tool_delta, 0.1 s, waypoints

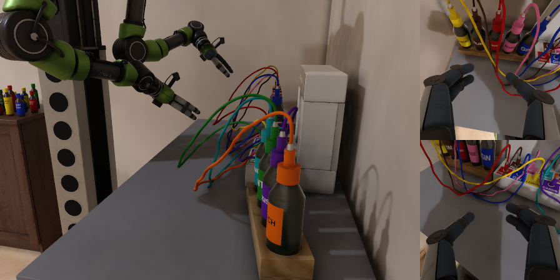R -67 236 1112, 77 59 25, 35 -5 -94, 55, tips 0 -37 146, 12 36 147, -12 36 147. L 75 129 1413, 67 74 -7, -13 3 -99, 55, tips 0 37 145, 12 -36 146, -12 -36 146. Base. Camera 396, 0 29 96, 100 0 0

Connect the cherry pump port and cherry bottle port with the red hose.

done
